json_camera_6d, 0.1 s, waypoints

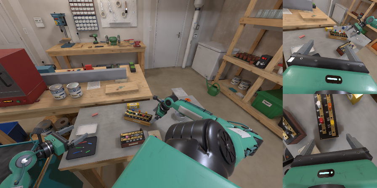R 90 166 841, -50 58 65, 30 -59 75, 110. L -332 197 575, 49 -26 83, 87 20 -45, 110. Camera 727, 0 -80 -60
{"right": {"position": [0.090, 0.166, 0.841], "rotation": [-0.817, -0.563, -0.123, 0.295, -0.592, 0.750], "gripper": 0.110}, "left": {"position": [-0.332, 0.197, 0.575], "rotation": [0.051, -0.946, -0.320, 0.870, 0.200, -0.451], "gripper": 0.110}}

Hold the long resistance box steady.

{"right": {"position": [0.089, 0.170, 0.843], "rotation": [-0.829, -0.548, -0.110, 0.289, -0.588, 0.755], "gripper": 0.110}, "left": {"position": [-0.310, 0.213, 0.623], "rotation": [0.059, -0.948, -0.313, 0.870, 0.203, -0.449], "gripper": 0.110}}
